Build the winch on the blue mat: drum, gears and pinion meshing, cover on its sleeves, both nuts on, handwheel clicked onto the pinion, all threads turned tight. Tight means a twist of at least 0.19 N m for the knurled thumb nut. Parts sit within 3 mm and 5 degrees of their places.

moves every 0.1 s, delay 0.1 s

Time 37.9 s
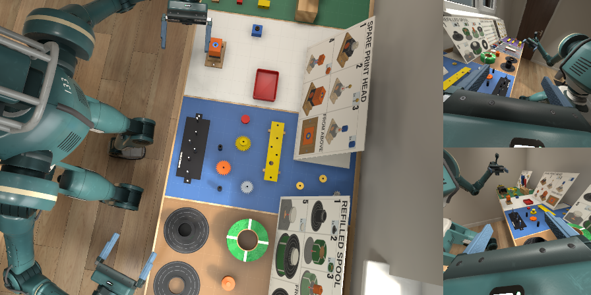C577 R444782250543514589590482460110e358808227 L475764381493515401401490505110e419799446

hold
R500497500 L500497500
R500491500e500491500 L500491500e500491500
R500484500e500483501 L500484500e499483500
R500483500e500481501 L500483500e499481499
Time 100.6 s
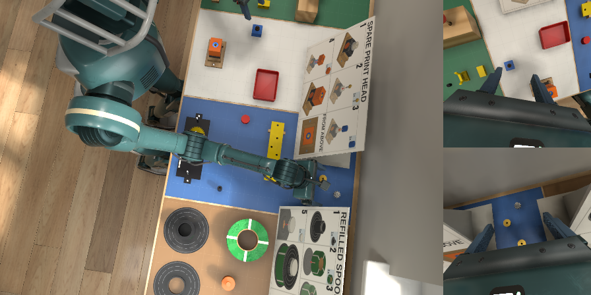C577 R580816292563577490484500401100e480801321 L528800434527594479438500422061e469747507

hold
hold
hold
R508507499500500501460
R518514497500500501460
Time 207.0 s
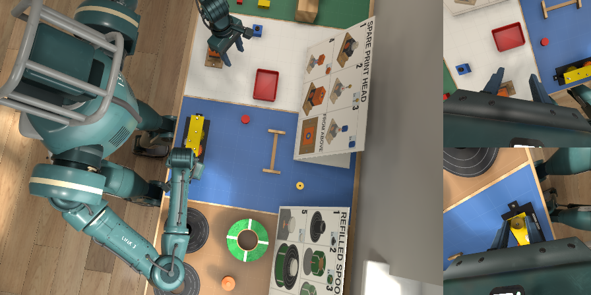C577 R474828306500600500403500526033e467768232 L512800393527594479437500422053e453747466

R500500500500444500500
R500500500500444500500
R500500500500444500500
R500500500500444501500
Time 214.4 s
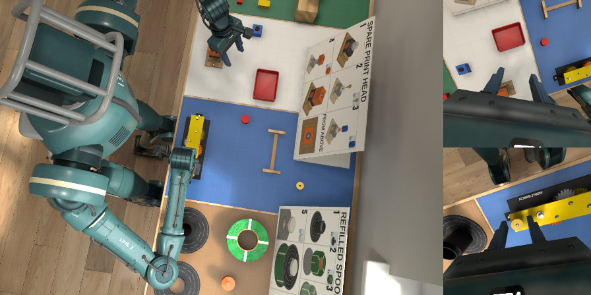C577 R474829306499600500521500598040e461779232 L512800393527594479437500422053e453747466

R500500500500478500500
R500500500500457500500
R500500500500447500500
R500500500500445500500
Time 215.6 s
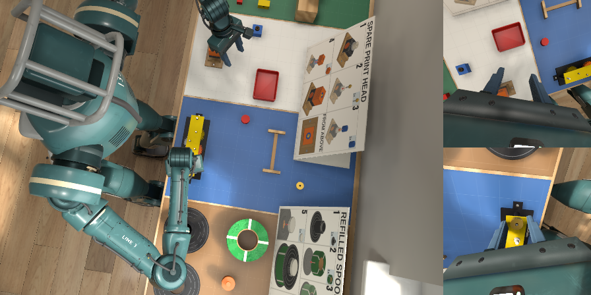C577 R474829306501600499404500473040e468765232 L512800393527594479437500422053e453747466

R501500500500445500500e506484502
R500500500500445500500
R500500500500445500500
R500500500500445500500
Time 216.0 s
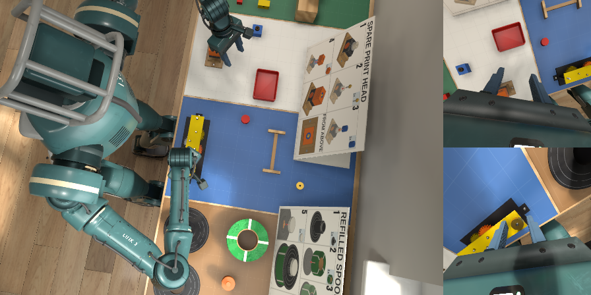C577 R474829306501600500454500411040e470759233 L512801393527594479437500422053e453747466

R500500500500445500500
R500498500499448500500
R500489500500467500500
R502481500500488500503
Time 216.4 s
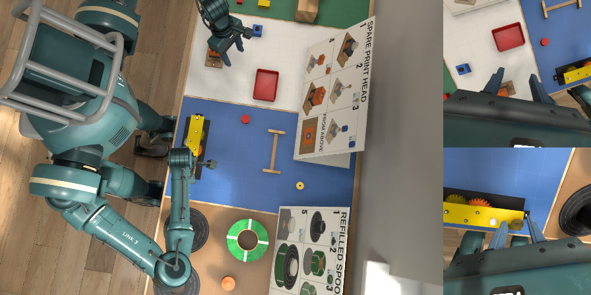C577 R474828306501600500528500404040e472754233 L512800393527594479437500422053e453747466

R513477499500499498500
R526480498501501497500
R540489497502502495500
R549498495502502494500e499494498
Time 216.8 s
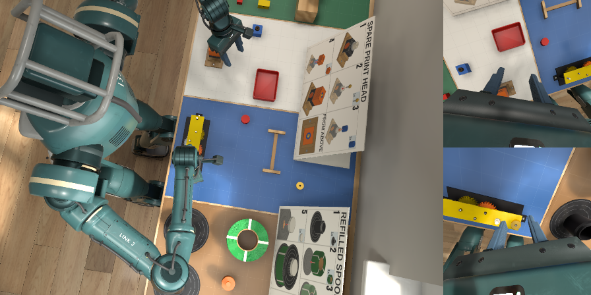C577 R481819305504600501531500405043e471748232 L512800393527594479437500422053e453747466

R553502495502502493500e501496501
R553502496502502493500
R553502496502502493500
R553503495501502493500
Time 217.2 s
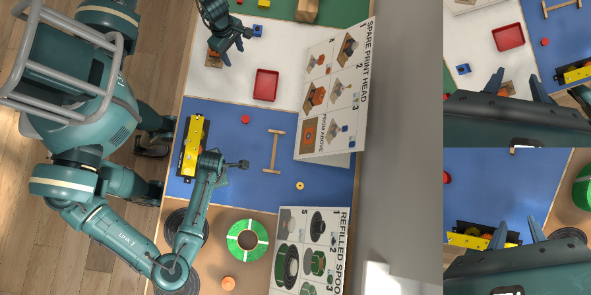C577 R504820304514599504528500404043e472747233 L512800393527594479437501422053e453747466

R553503495501502493500
R553502496502502492500
R553501496502501492500
R553502496502501493500e509504515
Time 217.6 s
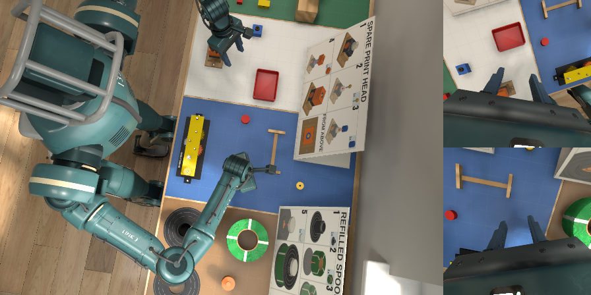C577 R527821302524597506525499403043e474749236 L512800393527594479437500422053e453747466

R552502496502502493500e509504516
R552502496502502492500e511506520
R553502496502502492500
R552502496502502492500
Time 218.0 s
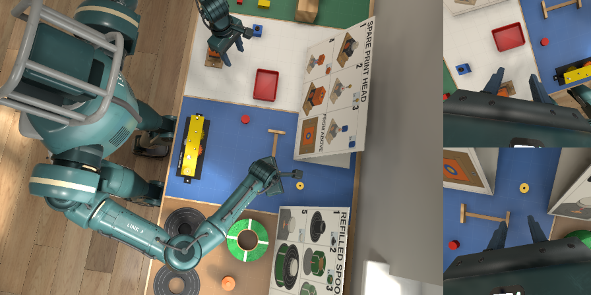C577 R550822300533594507523499403043e478751244 L512800393527594479437501422053e453747466

R547507496502502493500
R541511497502501494500
R526516499
R512518500500500498500
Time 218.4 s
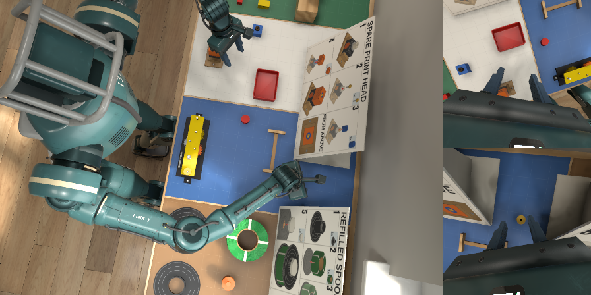C577 R569825298542590509521500402043e482757255 L512801393527594479437500422053e453747466

R504514500
R501508501
hold
hold
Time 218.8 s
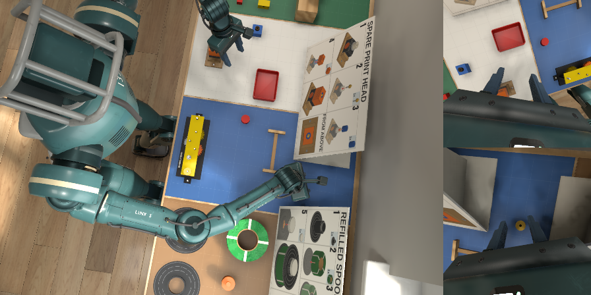C577 R570830298542590509521500402043e483761259 L512800393527594479437500422053e453747466

hold
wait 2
R497507497500501499500
R494514495500502499500
R495518496
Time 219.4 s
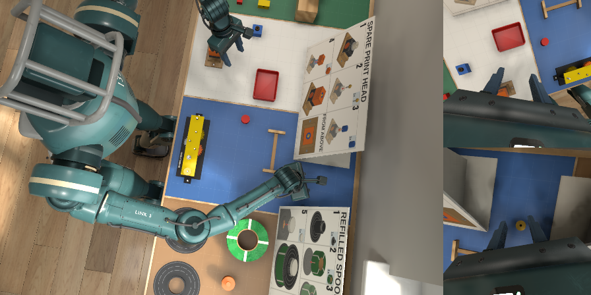C577 R570831298543590509521500402043e483761259 L512800393527594479437500422053e453747466

R498517500
R500512501
R500507500
hold
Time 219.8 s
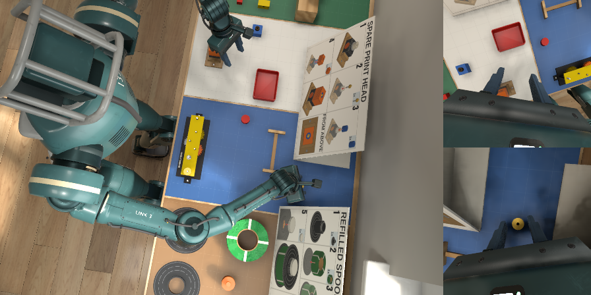C577 R569838297543590508519500402043e482765259 L512801393527594479437500422053e453747466

R500501500
R500500500500500500472
hold
hold
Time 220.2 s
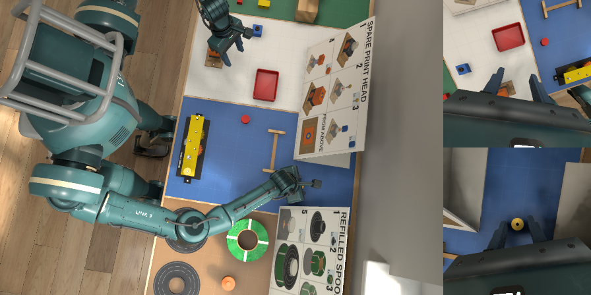C577 R569838297543590508520500402038e482765259 L512800393527594479437500422053e453747466

hold
hold
hold
R500500500500500500492
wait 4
R500488500
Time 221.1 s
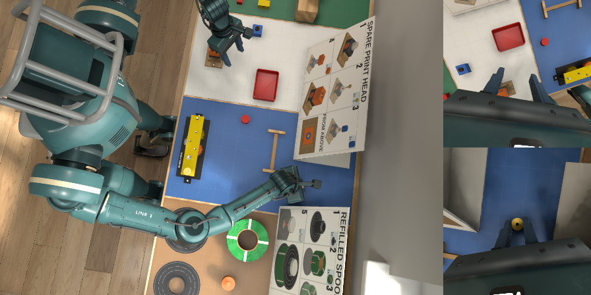C577 R569838297543590508519500402023e482765259 L512800393527594479437500422053e453747466

R500475501e501484491
R497462502e500475485
R489457507500498500500e499473481
R475467514500495500500e495479477
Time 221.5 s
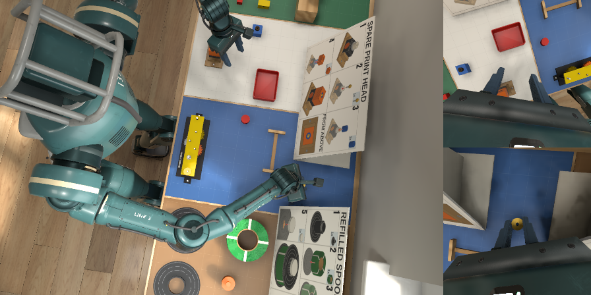C577 R568829297544590509520500402023e482759255 L512801393527594479437500422053e453747466

R461483523500492501500e493485478
R454494528500491501500e492491480
R452498529500490501500e493495484
R451501529500490501500e494497488
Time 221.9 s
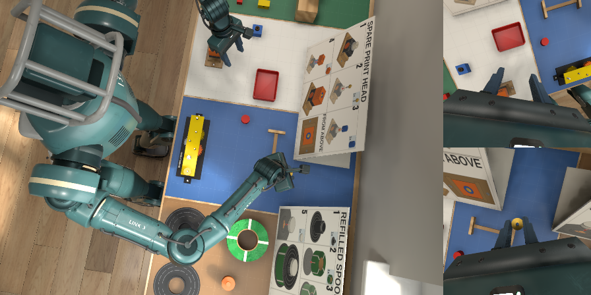C577 R554819306543590513529500404023e480752246 L512801393527594479437500422053e453747466

R451501529501490500500e496497492
R451501530501490500500
R452500529500491501500
R452500529500491501500
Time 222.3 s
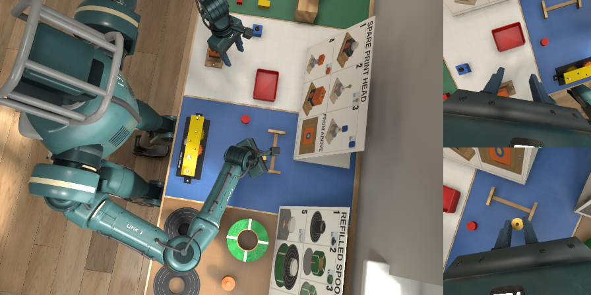C577 R532819318541589519543500410023e478751243 L512800393527594479437500422053e453747466

R451500529500490500500
R451500529500490500500
R451500529500490500500
R451501529500490501500
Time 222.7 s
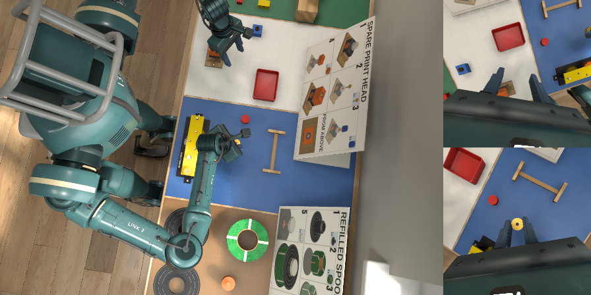C577 R512819330537589525555500417023e479752245 L512800393527594479437500422053e453747466

R451501529500490501500
R452500529500491500500
R454500527500491500500
R463503522500493500500
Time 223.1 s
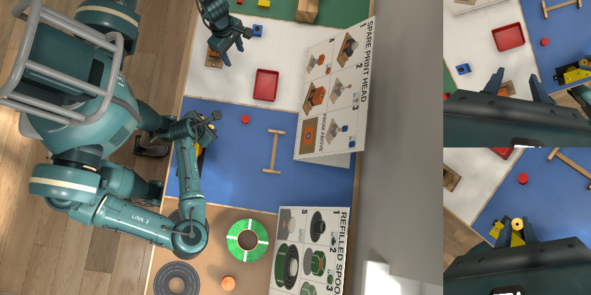C577 R491819343533590529566500425023e482755254 L512800393527594479437500422053e453747466

R474506515500495500500
R487507508500497501500
R496505503
R500503500
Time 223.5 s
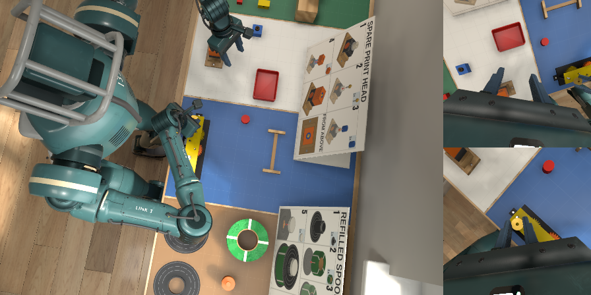C577 R479821349531590532572500431023e484758262 L512800393527594479437500422053e453747466

hold
R500500500
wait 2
R501500501
R502501502
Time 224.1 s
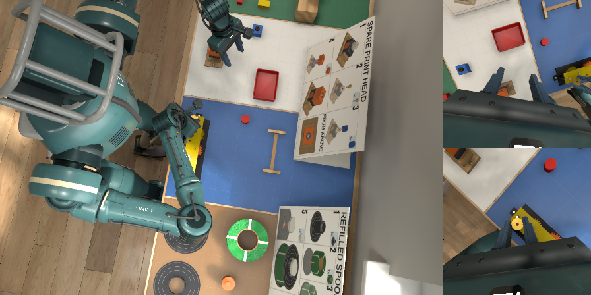C577 R479822350530590532572500431023e484758262 L512800393527594479437500422053e453747466

R504502503
R504502503
R504502503
R504502504
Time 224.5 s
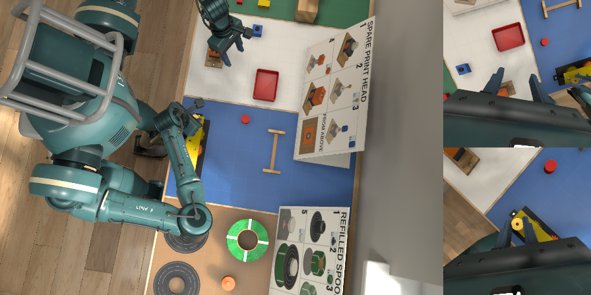C577 R480823351530590532572500431023e484758262 L512800393527594479437500422053e453747466

R504503503
R502504502
R501505500
R500505500
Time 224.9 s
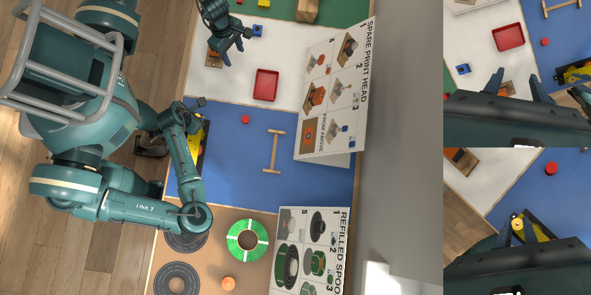C577 R482824352530590532572500431023e484759263 L512800393527594479437500422053e453747466

R500506500
R500506500
R500504500
R500500500
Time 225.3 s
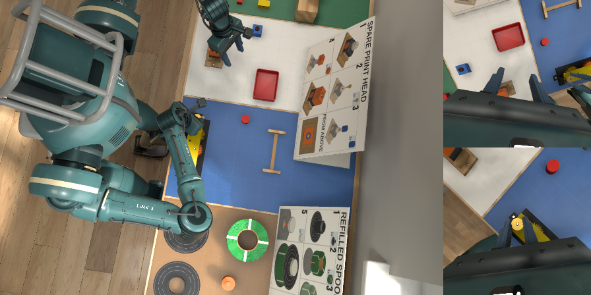C577 R482826352530590532572500431023e484760264 L511800393527594479437500422053e453747466

hold
hold
hold
hold
R500500500500500500510
